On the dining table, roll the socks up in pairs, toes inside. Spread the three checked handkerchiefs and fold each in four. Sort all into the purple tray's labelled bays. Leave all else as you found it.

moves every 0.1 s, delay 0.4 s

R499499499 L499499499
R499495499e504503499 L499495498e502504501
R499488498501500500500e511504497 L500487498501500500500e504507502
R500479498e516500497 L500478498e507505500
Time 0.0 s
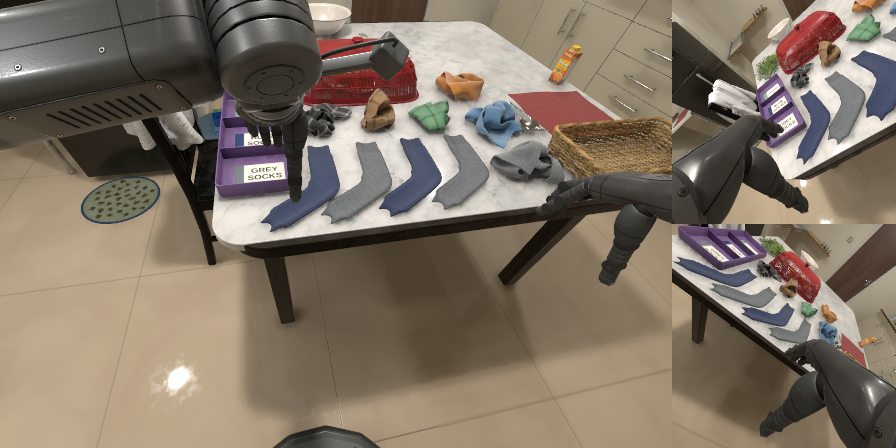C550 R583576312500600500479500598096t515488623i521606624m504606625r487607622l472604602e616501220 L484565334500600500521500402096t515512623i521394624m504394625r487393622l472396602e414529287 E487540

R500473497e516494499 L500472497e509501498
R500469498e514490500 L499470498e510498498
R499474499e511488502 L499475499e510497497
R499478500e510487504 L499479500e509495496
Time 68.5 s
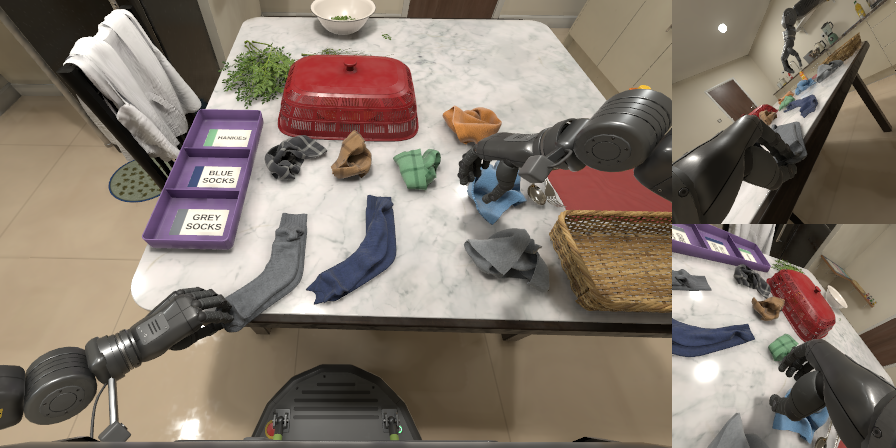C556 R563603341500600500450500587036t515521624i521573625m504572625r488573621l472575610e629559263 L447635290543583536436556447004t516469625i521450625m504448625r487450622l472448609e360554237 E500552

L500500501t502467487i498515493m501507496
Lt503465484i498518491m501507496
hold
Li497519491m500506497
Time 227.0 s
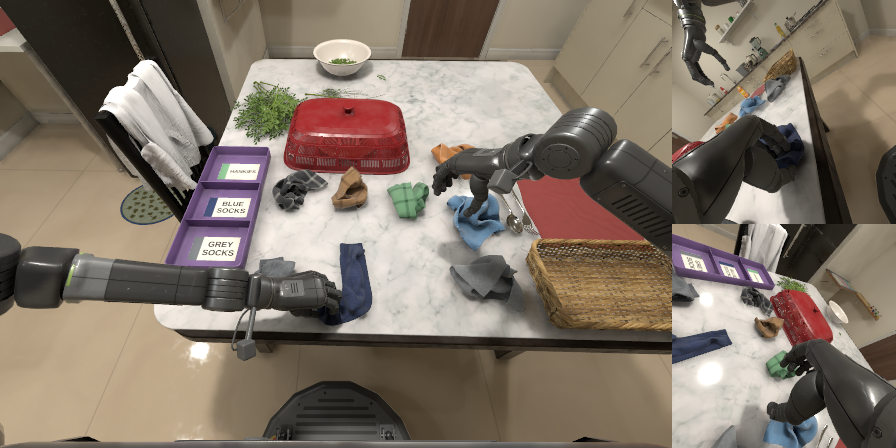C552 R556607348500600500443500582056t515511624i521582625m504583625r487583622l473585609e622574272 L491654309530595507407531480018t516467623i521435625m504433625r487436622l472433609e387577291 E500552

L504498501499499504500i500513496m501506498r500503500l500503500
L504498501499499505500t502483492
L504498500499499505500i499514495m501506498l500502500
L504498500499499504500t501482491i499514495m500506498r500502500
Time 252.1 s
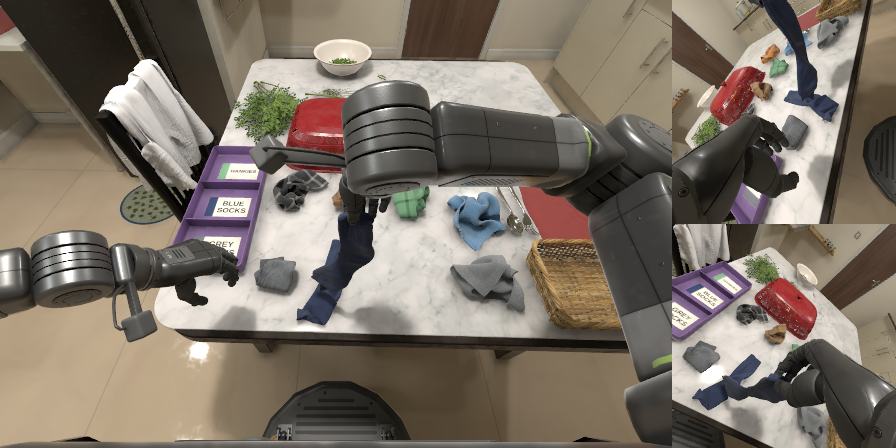C552 R506585320500600492502508600000t517544623i524558626m505558625r488551622l473553609e580555313 L444623308500600500429500430039t515481624i521426625m504426625r487425622l472424609e362550254 E500552

hold
hold
hold
R503499500
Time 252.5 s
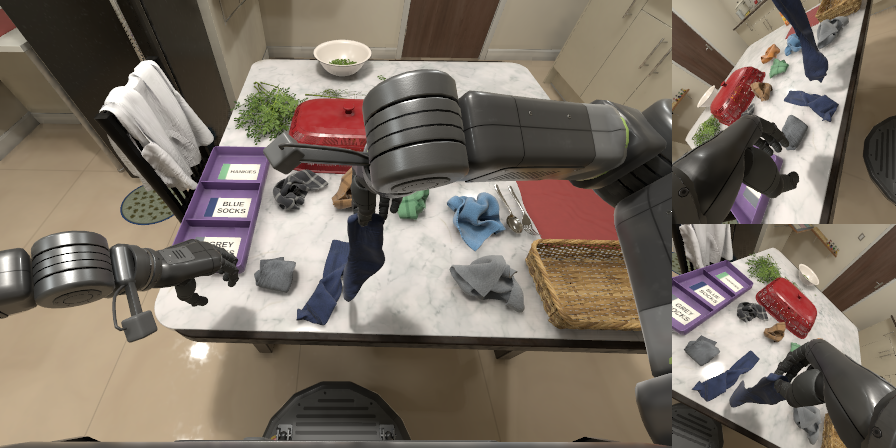C552 R508583318500600491500509600000t517544623i524558626m505558625r488551622l473553609e584551312 L444623308500600500429500430039t515481624i521426625m504426625r487425622l472424609e362551254 E500552

hold
hold
hold
hold
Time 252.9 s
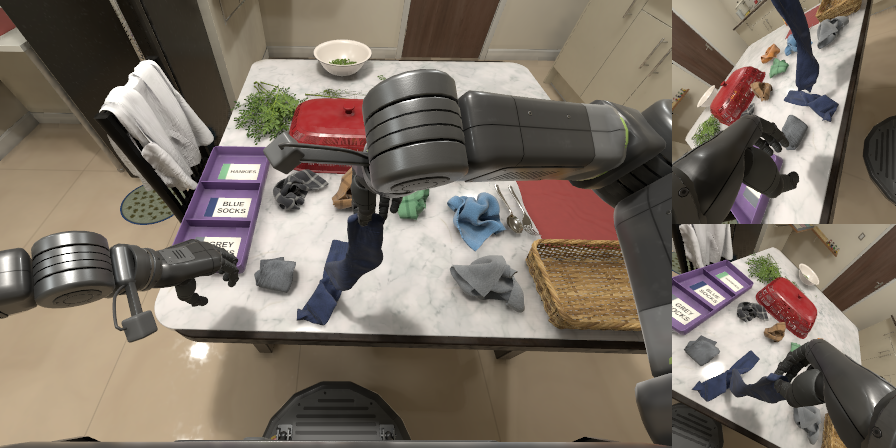C552 R508583318500600491500509600000t517544623i524558626m505558625r488551622l473553609e584552312 L444623308500600500429500429039t515481624i521426625m504426625r487425622l472424609e362551254 E500552

hold
hold
hold
hold
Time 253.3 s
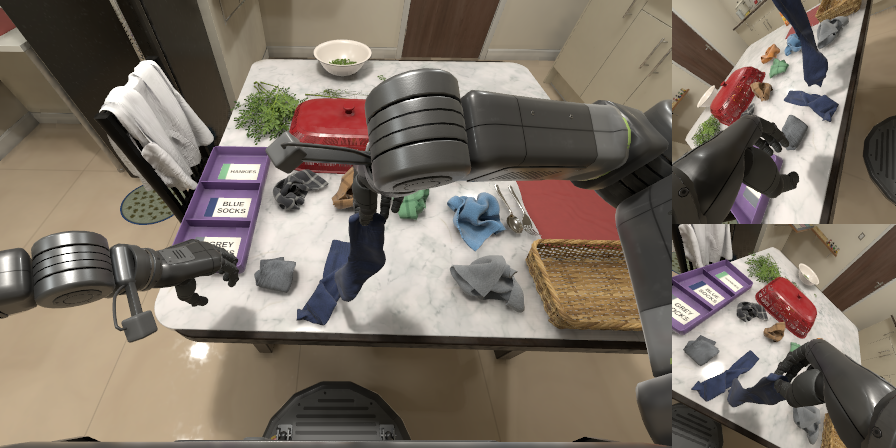C552 R509583318500600491500509600000t517544623i524558626m505558625r488551622l473553609e584552312 L444623308500600500429500430039t515481624i521426625m504426625r487425622l472424609e362551254 E500552

hold
hold
hold
hold
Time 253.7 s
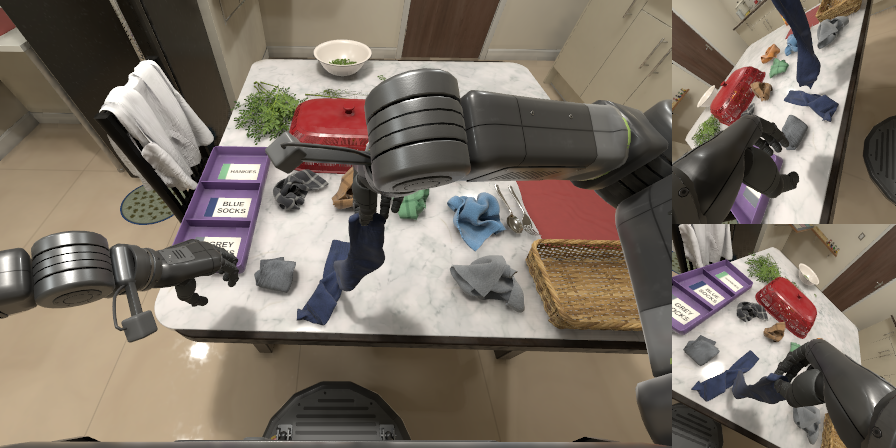C552 R509583318500600491500509600000t517544623i524558626m505558625r488551622l473553609e584552312 L444623308500600500429500429039t515481624i521426625m504426625r487425622l472424609e362551254 E500552

hold
hold
hold
hold
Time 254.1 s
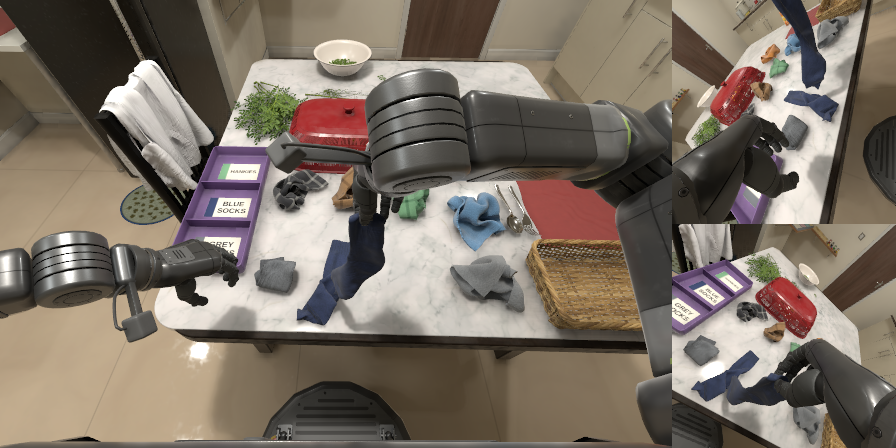C552 R509583318500600491500509600000t517544623i524558626m505558625r488551622l473553609e584552312 L444623308500600500429500430039t515481624i521426625m504426625r487425622l472424609e362551254 E500552

hold
hold
hold
hold
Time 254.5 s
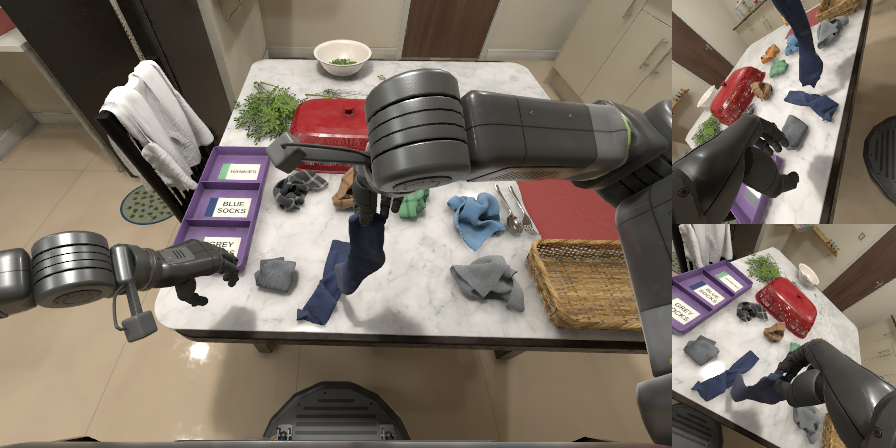C552 R509583318500600491500509600000t517544623i524558626m505558625r488551622l473553609e584552312 L444623308500600500429500430039t515481624i521426625m504426625r487425622l472424609e362551254 E500552

hold
hold
hold
hold
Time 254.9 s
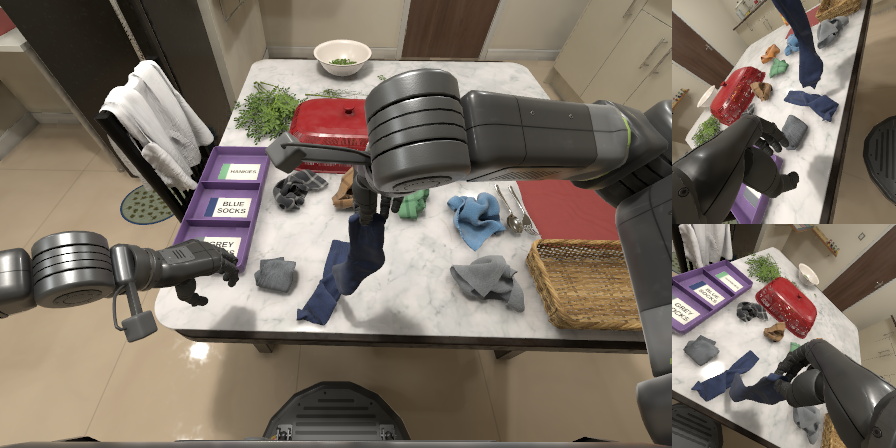C552 R509583318500600491500509600000t517544623i524558626m505558625r488551622l473553609e584552312 L444623308500600500429500430039t515481624i521426625m504426625r487425622l472424609e362551254 E500552

hold
hold
hold
hold
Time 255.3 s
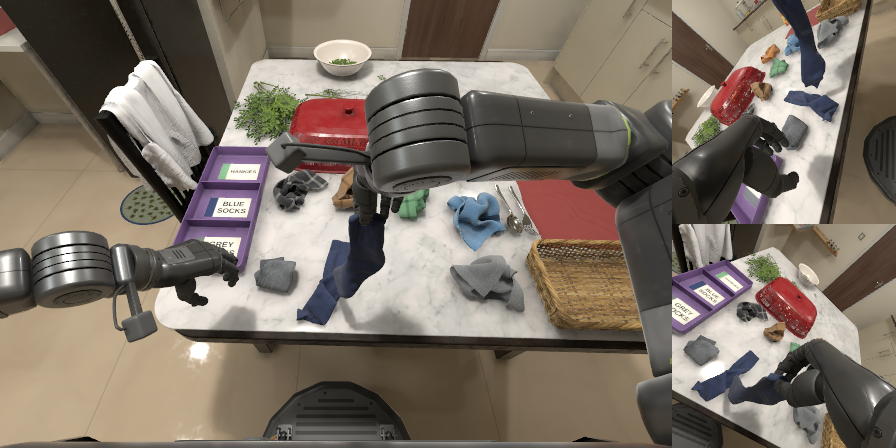C552 R509583318500600491500509600000t517544623i524558626m505558625r488551622l473553609e584552312 L444623308500600500429500430039t515481624i521426625m504426625r487425622l472424609e362551254 E500552

hold
hold
hold
hold
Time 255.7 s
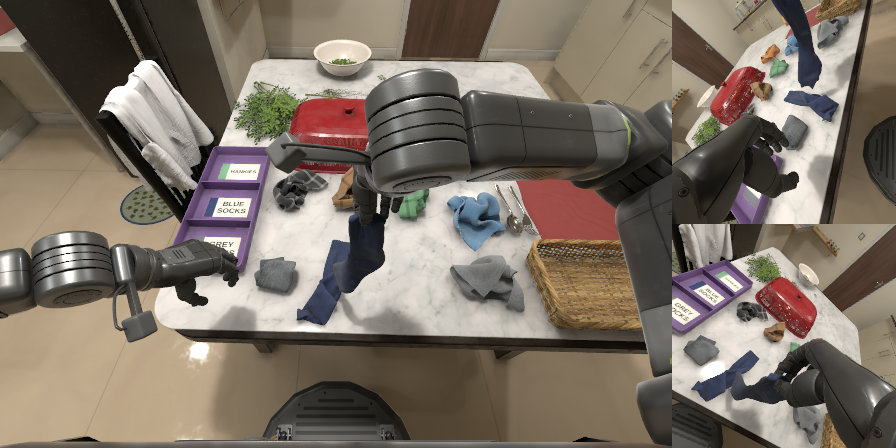C552 R509583318500600491500509600000t517544623i524558626m505558625r488551622l473553609e584552312 L444623308500600500429500430039t515481624i521426625m504426625r487425622l472424609e362551254 E500552

hold
hold
hold
hold
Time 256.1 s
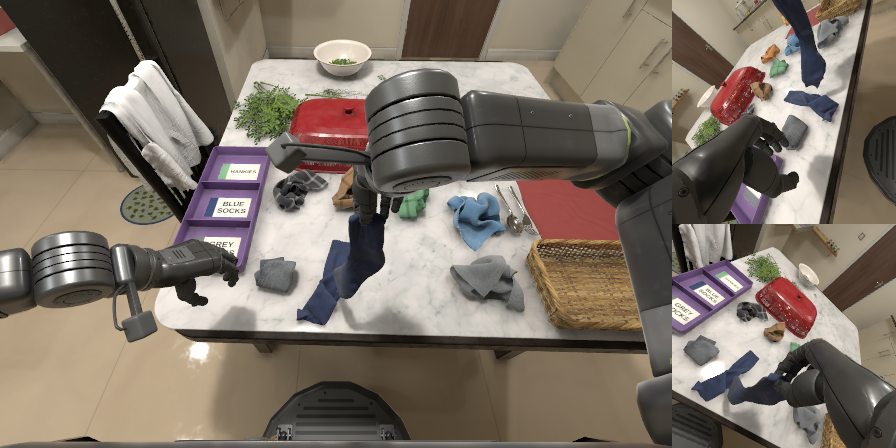C552 R509583318500600491500509600000t517544623i524558626m505558625r488551622l473553609e584552312 L444623308500600500429500430039t515481624i521426625m504426625r487425622l472424609e362551254 E500552

hold
R503503489501495500500e507494498
R505507480501489501500e513490494
R506509477502487501500e518489493
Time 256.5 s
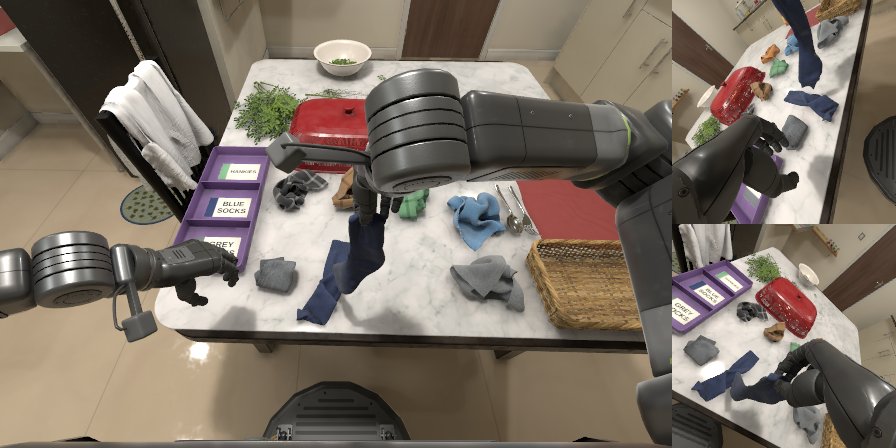C552 R509583318500600491500509600000t517544623i524558626m505558625r488551622l473553609e584552312 L444623308500600500429500430039t515481624i521426625m504426625r487425622l472424609e362551254 E500552

R507510481502487501500e518489491
R508511487502487500500
R509512493501487500500
R511514500501491501500
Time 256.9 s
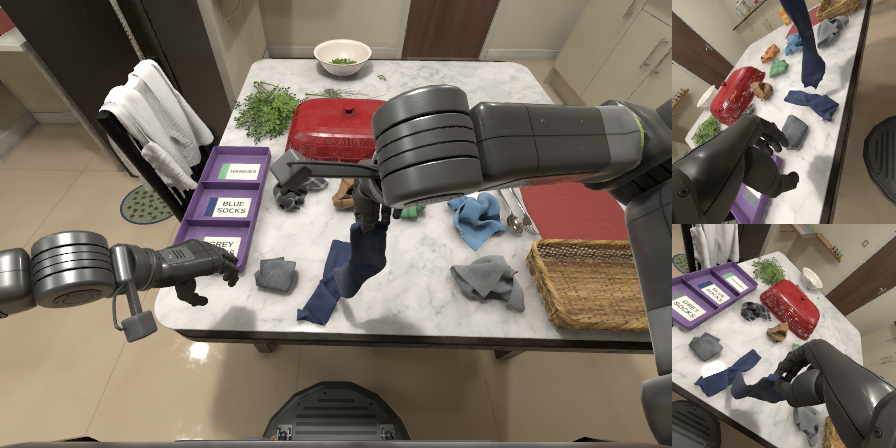C552 R510585313501600492491508599000t517544623i524558626m505558625r488551622l473553609e589548310 L444623308500600500429500430039t515481624i521426625m504426625r487425622l472424609e362551254 E500552

R513513506502496501500
R515515512502498501500
R516516516502498501500
R517517519503499501500e523517481
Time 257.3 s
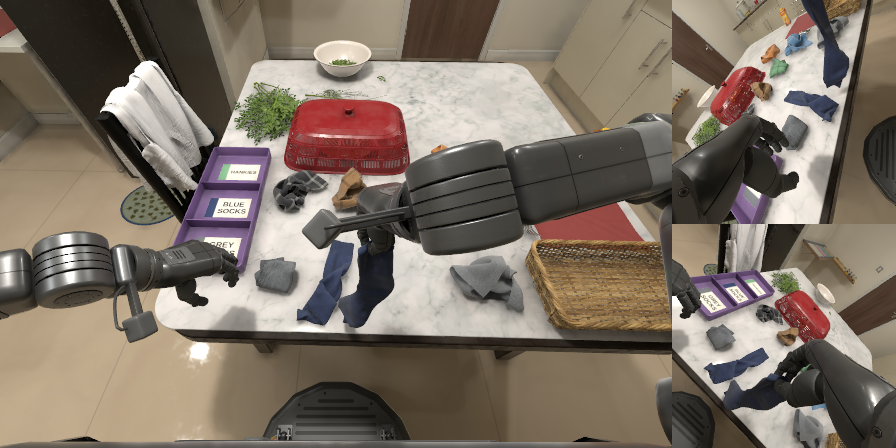C552 R513590309502600495473505596000t517544623i524558626m505558625r488551622l473553609e597550306 L444623308500600500429500430039t515481624i521426625m504426625r487425622l472424609e362551254 E500552

R516518519503499501500e519516482
R515519519e517514483
R514519519
R513520520 L500499500
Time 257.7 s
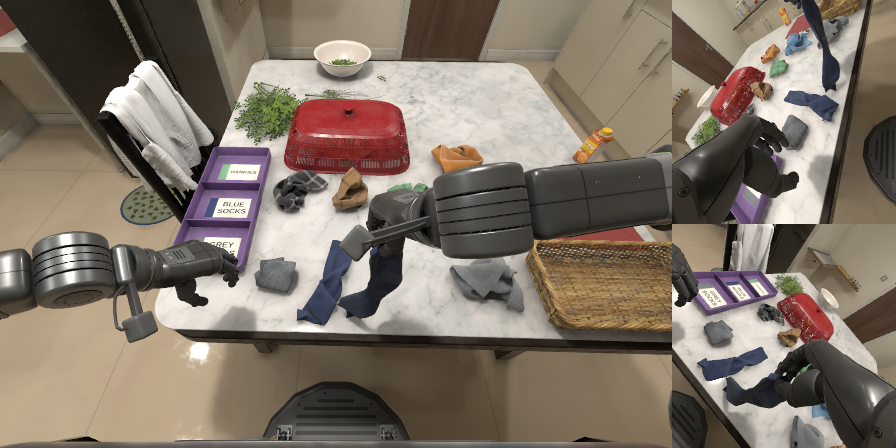C552 R517596313501600497470503595000t517544623i524558626m505557625r488551622l473553609e604554301 L444623308500600500429500430039t515481624i521426625m504426625r487425622l472424609e362551254 E500552

R512522520
R509523521
R507523521
R504524521
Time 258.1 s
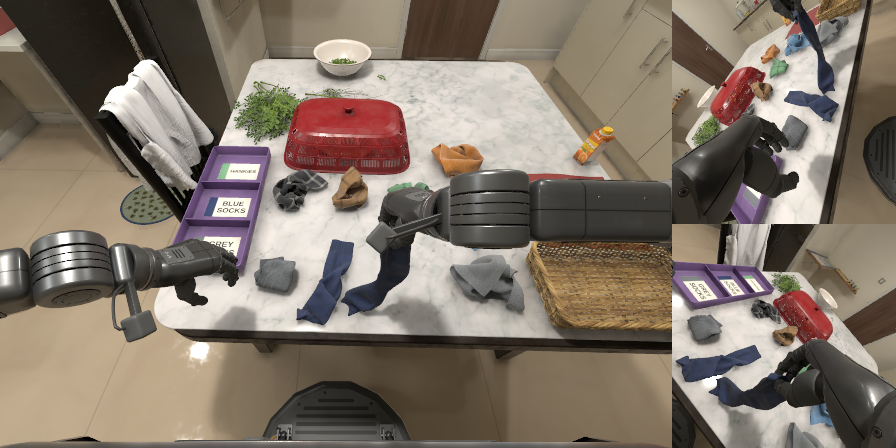C552 R523603321500600500469500595000t517544623i524558626m505557625r488551622l473553609e611559294 L444623308500600500429500430039t515481624i521426625m504426625r487425622l472424609e362551254 E500552

R501524521
R499524522
R499525522e493508505
R499525522
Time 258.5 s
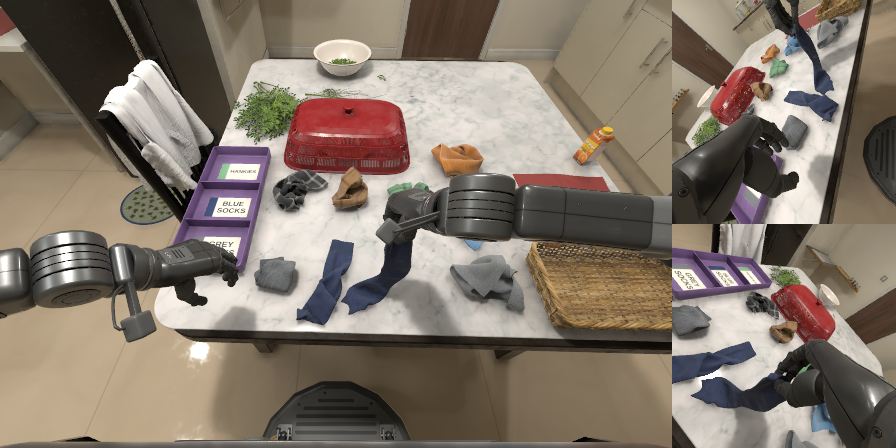C552 R527614331500600500469500595000t517544623i524558626m505557625r488551622l473553609e613565290 L443623308500600500429500430039t515481624i521426625m504426625r487425622l472424609e361551254 E500552

R500525521
R498524521501500500500
R497524521502500501500
R495523520503500501500
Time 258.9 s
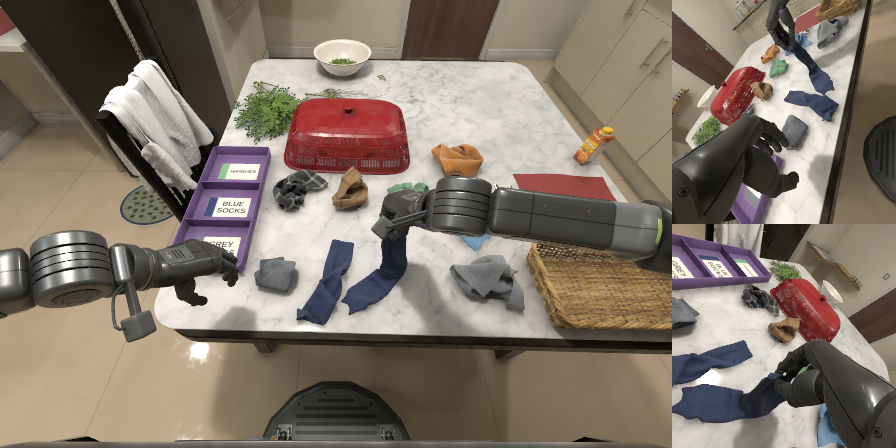C552 R527625340500600500469500595000t517544623i524558626m505557625r488551622l473553609e610569292 L443623308500600500429500430039t515481624i521426625m504426625r487425622l472424609e362550254 E500552

R494523520503500501500
R493521519503500501500
R493520518503500501500
R494518516
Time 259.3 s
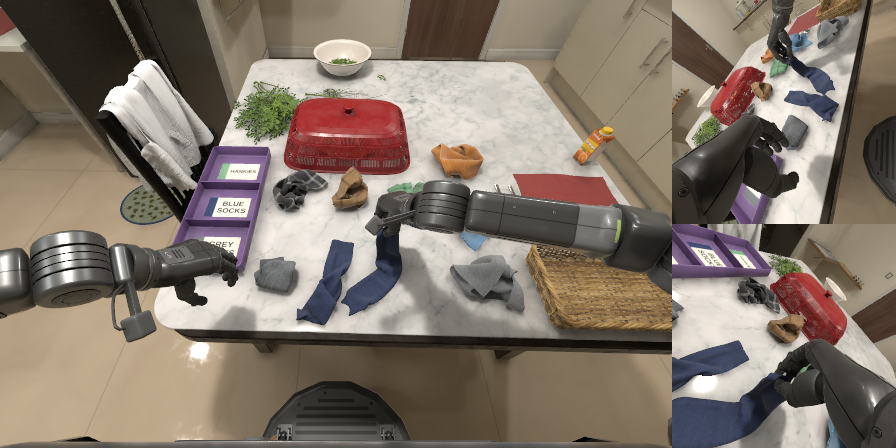C552 R526634348500600501469499595000t517544623i524558626m505557625r488551622l473553609e607572294 L443623308500600500429500430039t515481624i521426625m504426625r487425622l472424609e362551254 E500552

R495517515502500501500e488507506
R496516514502500501500
R496514513502500501500
R496514512502500500500
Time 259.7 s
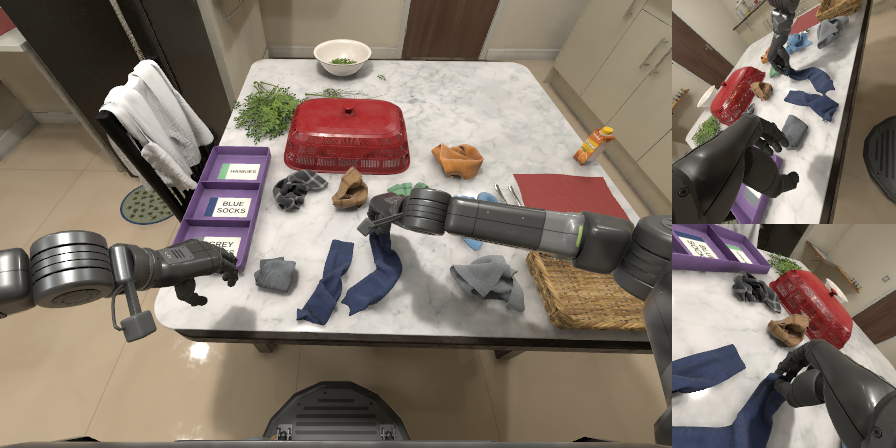C552 R523643356499600504469496595000t517544623i524558626m505557625r488551622l473553609e601578296 L443623308500600500429500430039t515481624i521426625m504426625r487425622l472424609e362551254 E500552

R498512510502500500500
R499507506
hold
hold
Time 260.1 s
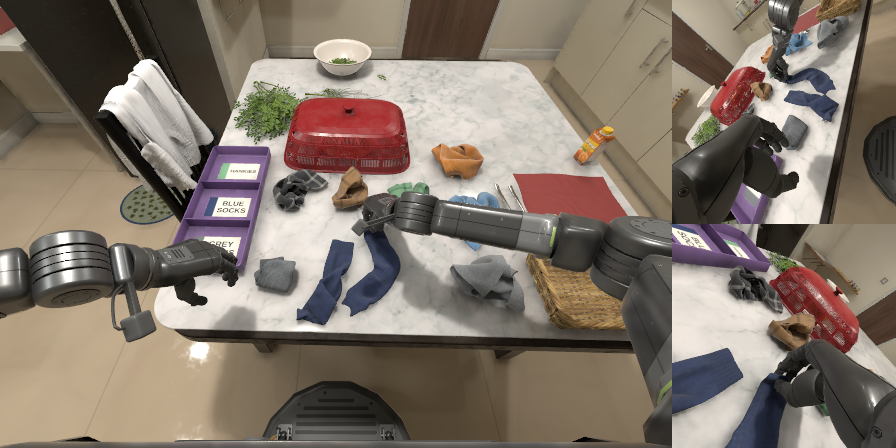C553 R521651363497600506469493595000t517544623i524558626m505558625r488551622l473553609e595582298 L443623308500600500429500430039t515481624i521426625m504426625r487425622l472424609e362550253 E500552

hold
hold
R500500500499501500500t502525487m500491496
R500501501498501500500t501518492i496486495m500493497r500502500l499502500
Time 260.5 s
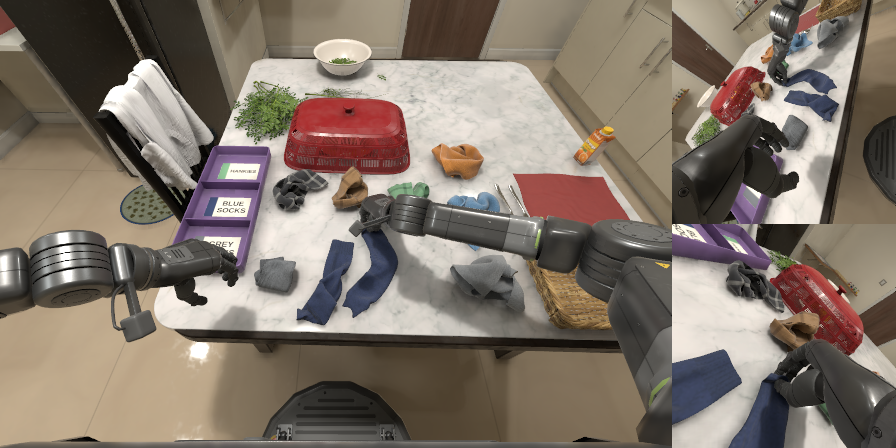C553 R520654365498600508469492595000t517544623i524558626m505558625r488551622l473553609e594583299 L443623308500600500429500430039t515481624i521426625m504426625r487425622l472424609e362550253 E500552

R499502502497501499500t499503499i497494498m499498499r500505500l499505500
R500501502497500499500t498492501i497499499m499501500r500507500l500506500
R500500502t499488501i498502499m500504500r500508500l501507500
R501500503498500500500t499490502i499501500m500502500r500504500l500504500
R500499503t500491501i500505500m500505500r500505500l500506500
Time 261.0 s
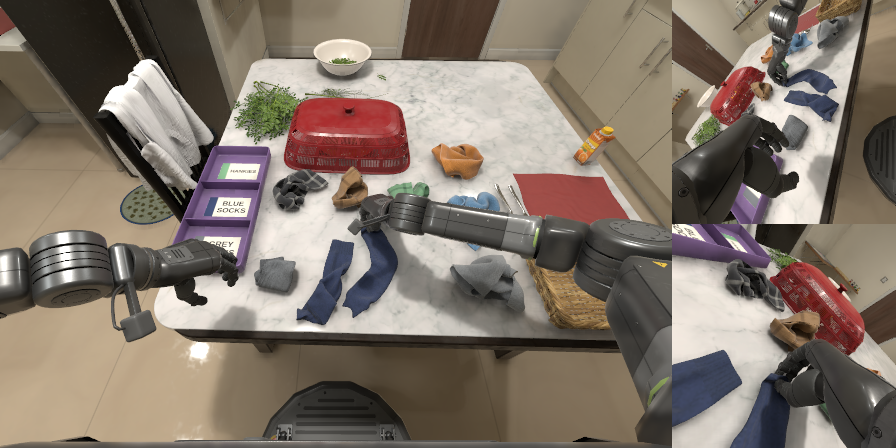C552 R520654366498600505470494595000t516544623i523559626m504557625r488553622l472555609e593583300 L443623308500600500429500430039t515481624i521426625m504426625r487425622l472424609e362550254 E500552

R499499504t500496500m500503500
R499499504t500496500i500505500m500505500r500505500l500506500
R500499504499500499500t500499500m500502500r500503500l500502500
R500499504t500496500i500505500m500504500r500505500l500504500
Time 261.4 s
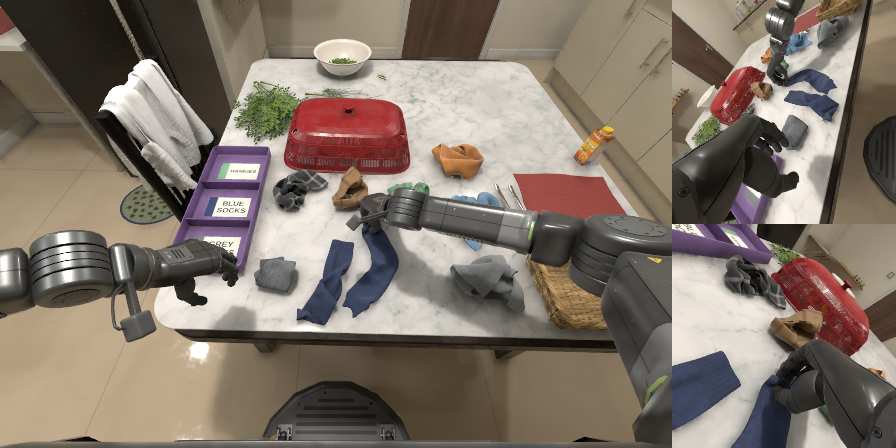C553 R520655367499600503470497595012t515533624i521560625m504560625r488560622l472562609e592582300 L443623308500600500429500430039t515481624i521426625m504426625r487425622l472424609e362550253 E500552

R500499503499500500500t500498500i500503500r500503500l500502500
R500499502499500500500t500495500i500505500m500505500r500505500l500505500
R499498501t500498500i500502500m500502500r500502500l500503500
R498493500500502500500t500497500i500503500m500503500r500503500l500503500
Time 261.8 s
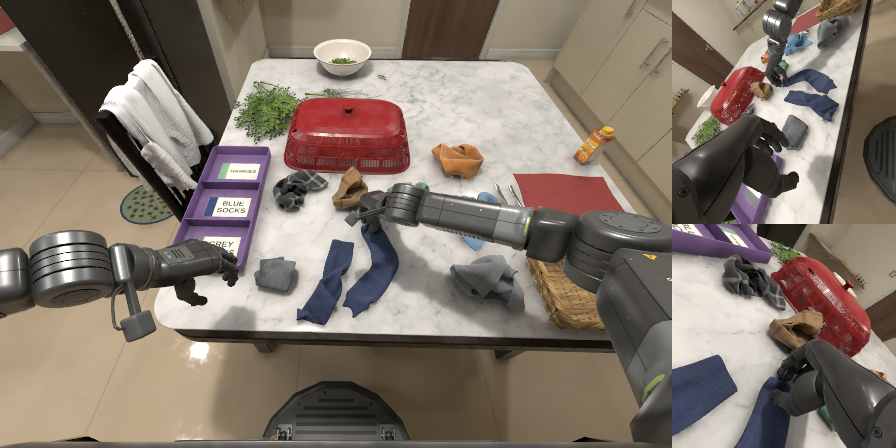C553 R519655368499600501470498595021t515529624i521565625m504565625r488565622l472567609e590582302 L443623308500600500429500430039t515481624i521426625m504426625r487425622l472424609e362550253 E500552

R498487499500504500500t500497500m500502500l500502500
R497482498500505500500
R496482495500506500500t500499500e500492503
R492486491500509500500
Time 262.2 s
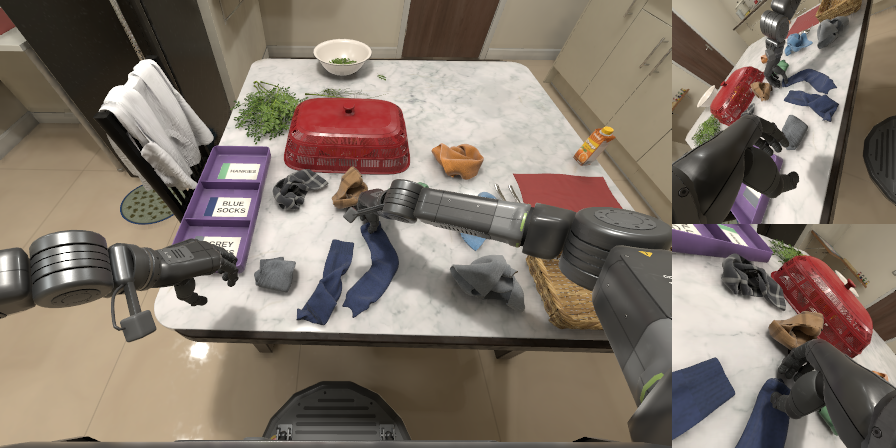C553 R519654369500600500470500595029t515525624i521569625m504569625r488570622l472572609e589581302 L443623308500600500429500430039t515481624i521426625m504426625r487425622l472424609e362550253 E500552

R486492485500513500500
R480496478500516500500
R476497474500517500500t500501500r500499500l500499500
R477497473500516500500i500499500m500499500
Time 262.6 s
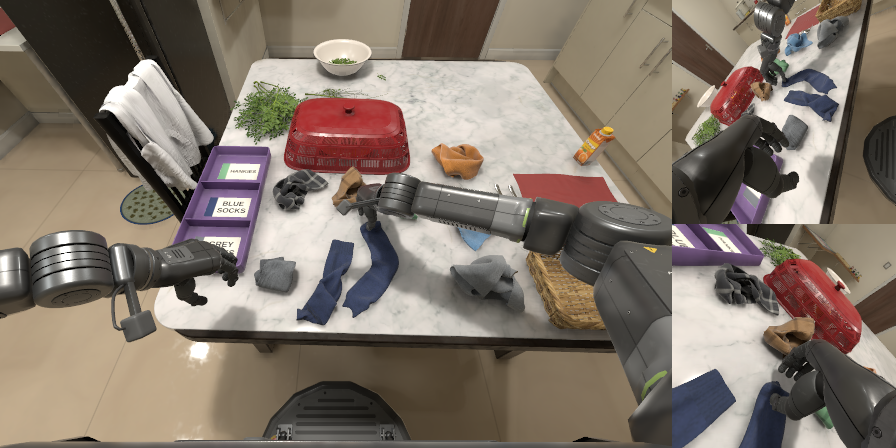C552 R517648368500600500478499598033t515522624i521571625m504571625r488572622l472573609e589580303 L443623308500600500429500430039t515481624i521426625m504426625r487425622l472424609e362551254 E500552

R479499475500515500500
R483502480500512500500e480509503
R488506485499508500500
R492510489499506500500
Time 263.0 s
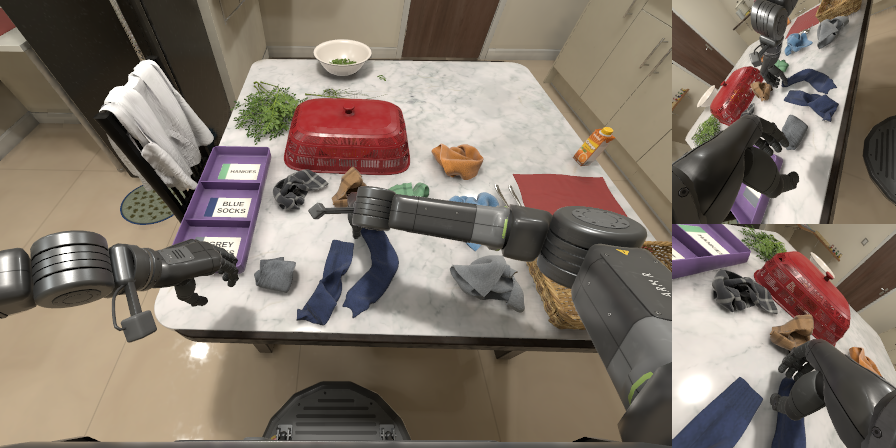C552 R509647359500600500500500600033t515523624i521571625m504571625r488571622l472573609e583583304 L443623308500600500429500430039t515481624i521426625m504426625r487425622l472424609e362551254 E500552

R494514491500506500500
R496510494
hold
hold
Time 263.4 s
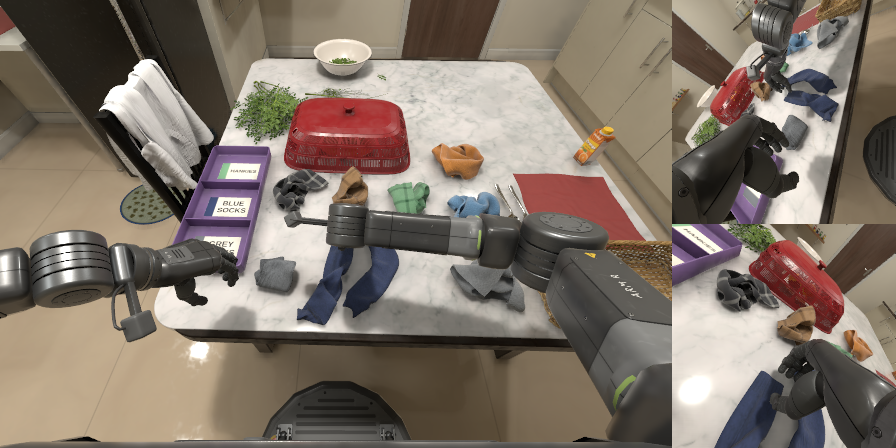C553 R502648352500600500516500599032t515523624i521570625m504570625r488571622l472573609e575587305 L444623308500600500429500430039t515481624i521426625m504426625r487425622l472424609e362550254 E500552

R501500499
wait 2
R501503500
R502506500
R502509499499500500500
R502508499
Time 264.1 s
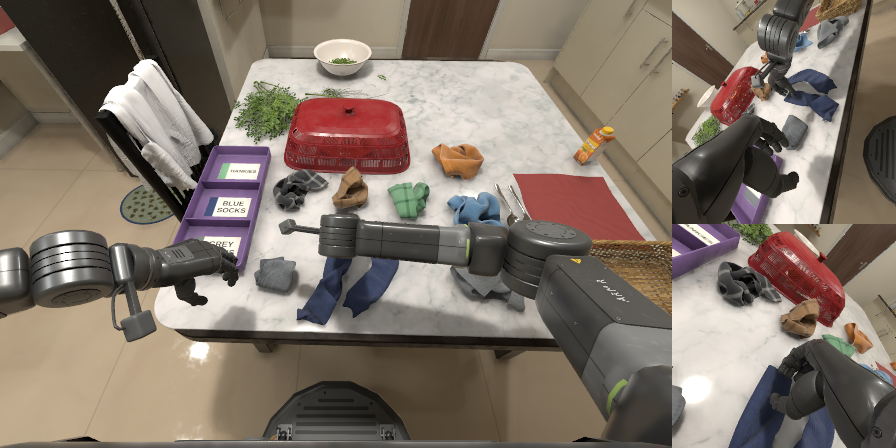C553 R501651350500600500520500598032t515523624i521570625m504570625r488571622l472573609e572590304 L444623308500600500429500430039t515481624i521426625m504426625r487425622l472424609e362550254 E500552

R501505499
hold
hold
Rt500503500r500496500l500496500
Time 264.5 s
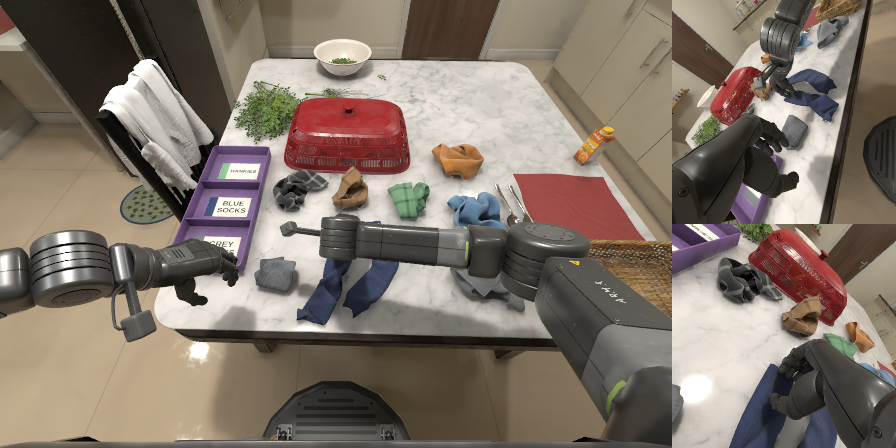C552 R501654350500600500520500598032t515523624i521570625m504570625r488571622l472573609e572591304 L444623308500600500429500430039t515481624i521426625m504426625r487425622l472424609e362550254 E500552

R501501500t501510498i500496499m500498499r500495500l500495500
R501502500t501516496i500492498m500496499r500495500
Rt501515496i500492498m500495499l500497500
Rt501508498r500498500
R501501499t500500501i500499501r500497500l500497500
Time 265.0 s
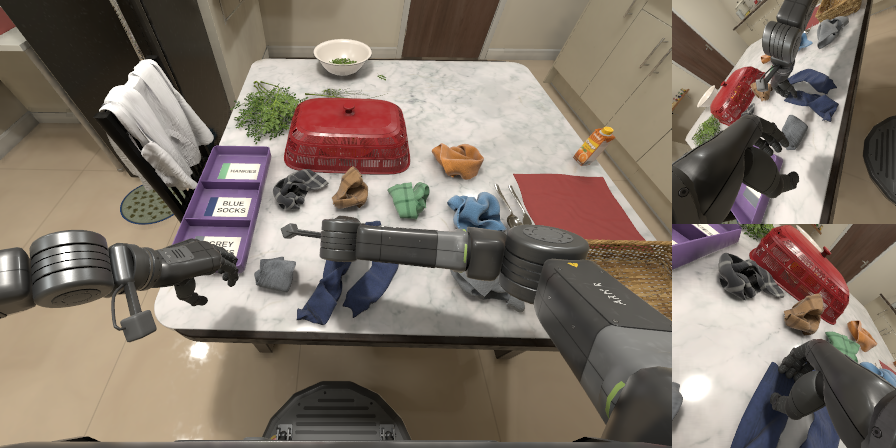C552 R501655350500600500520500598030t515525624i521570625m504570625r488569622l472570609e572592303 L444623308500600500429500430039t515481624i521426625m504426625r487425622l472424609e362550254 E500552

R501502499t500495502i500501501m500500501
Rt499494502m500500501r500497500l500497500
Ri500502501
Rt499496501
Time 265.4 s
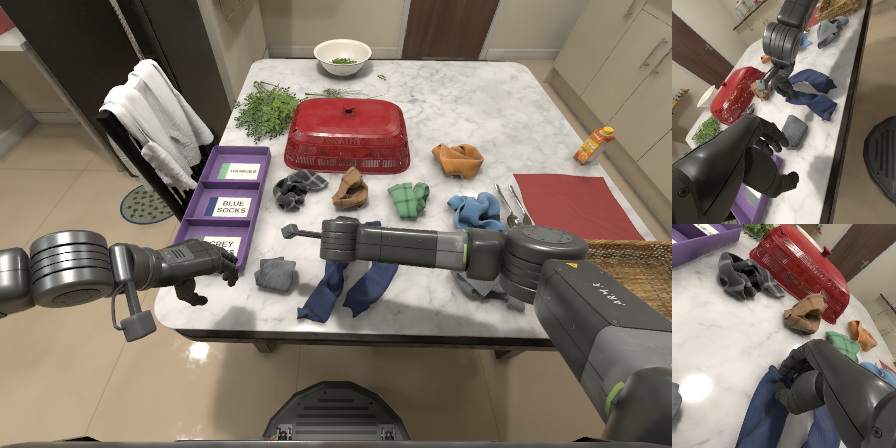C552 R501655350500600500520500598008t516540621i521562623m504565624r488565622l472567609e572592303 L444623308500600500429500430039t515481624i521426625m504426625r487425622l472424609e362550254 E500552

Rt500496501i500502501m500500501
Rt500495501i500503501m500501501r500502500l500502500
Rt500497501m500502501
Rt500503500i500501501m500501501r500499500l501499500
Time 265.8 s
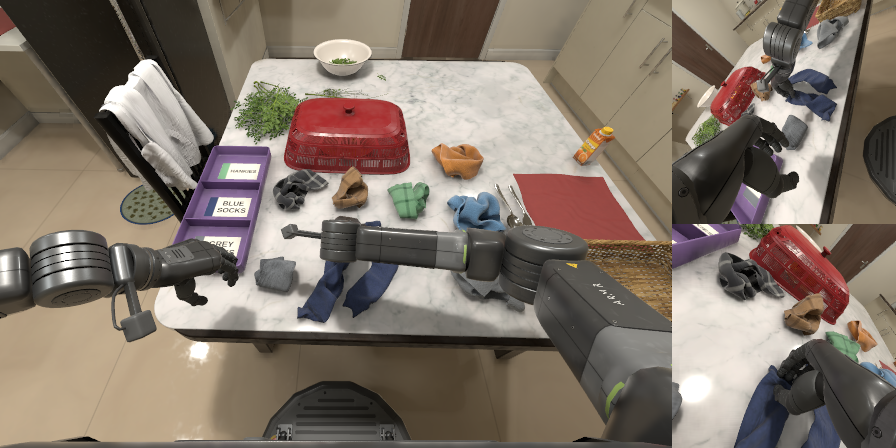C552 R501655350500600500520500598014t515534623i521562624m504564624r488561622l472563609e572592304 L444623308500600500429500430039t515481624i521426625m504426625r487425622l472424609e362550254 E500552

Rt501508499i500499500m500499500r500499500
hold
Rt501510497i500495499m500497500r500499500l500499500
Rt500509497i500495499m500497500r500498500l500499500
Rt501514494i500491497m500495499l500498500
Rt501512495m500496499r500498500
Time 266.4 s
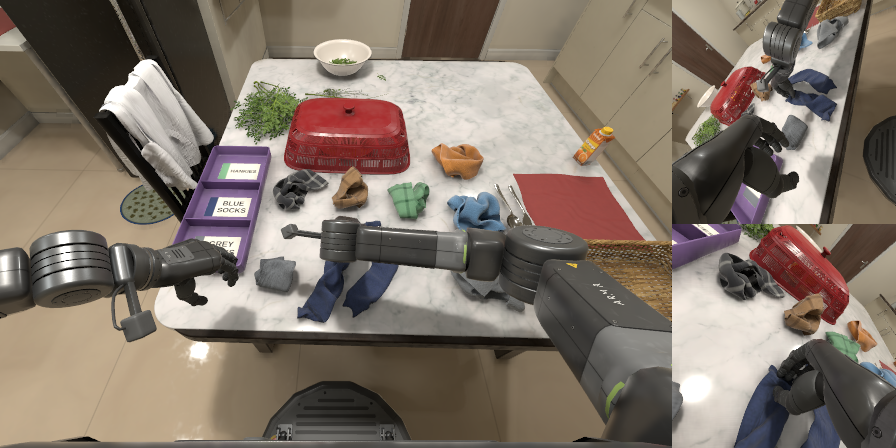C552 R501655350500600500520500598011t516537623i521562624m504564624r488561622l473563609e572592304 L444623308500600500429500430039t515481624i521426625m504426625r487425622l472424609e362550254 E500552

Rt502518491i500488496m500495498r500498500l500498500
Rm501495498
Rt502519491i499487496
Rt502519491i499486495m500496499r500499500l500499500
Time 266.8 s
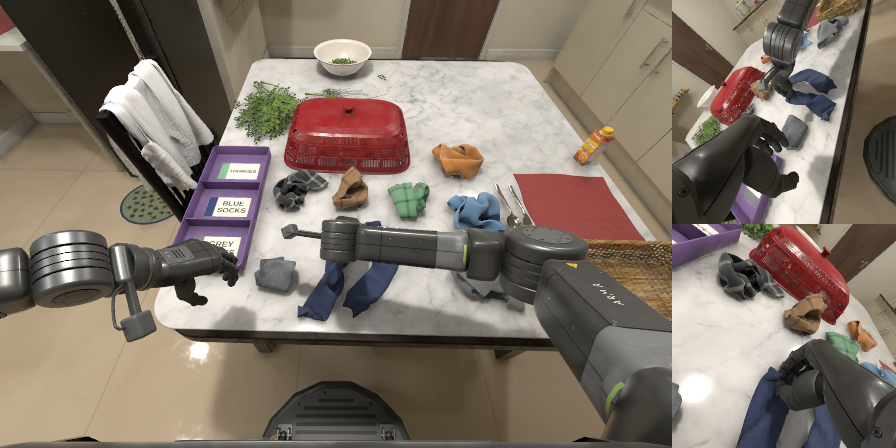C552 R501655350500600500520500598001t516544621i521559624m504561624r488560622l473562609e572592303 L444623308500600500429500430039t515481624i521426625m504426625r487425622l472424609e362550254 E500552

Rm500495499
Rt502520490i499485495r500498500l500498500
Rm500495498
R501503500i498484494m500495498r500498500
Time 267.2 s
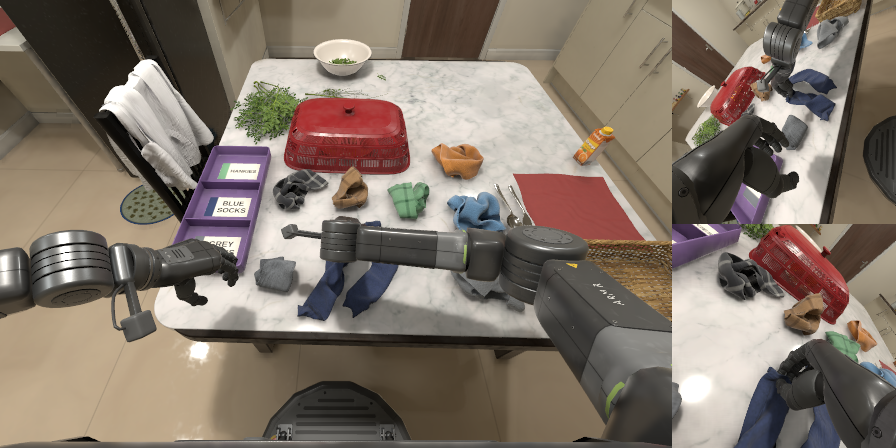C552 R501655350500600500520500598000t516546621i522559624m504558623r488557622l473559609e572592304 L444623308500600500429500430039t515481624i521426625m504426625r487425622l472424609e362550254 E500552

Rt503521489m500494498l500499500
Ri499484494
Rl500499500
R501499500500500500500t503521489r500499500
R501494499i499483494
R501489498l500499500
R501483496499499500500t503522489m501494498
